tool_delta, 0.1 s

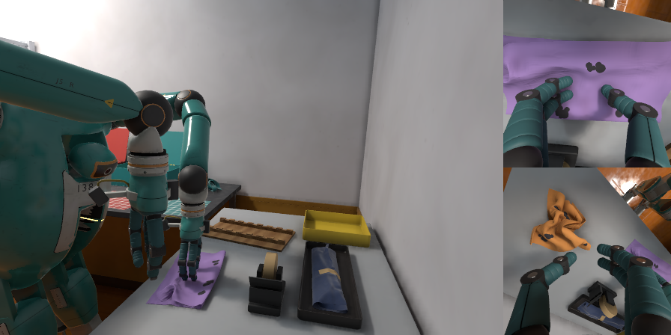R -154 244 488, 0 100 0, -52 0 86, 30, tips 0 -24 146, 12 22 147, -12 23 146. L -133 401 775, 1 100 0, 8 0 100, 41, tips 0 30 146, 12 -29 147, -12 -29 147. Base. Camera 420, 1 17 99, 100 -5 0

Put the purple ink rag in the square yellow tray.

R500500500500500500501t500499500i500500500m500500500 L500500504500500500499t500500500i500500500m500500500
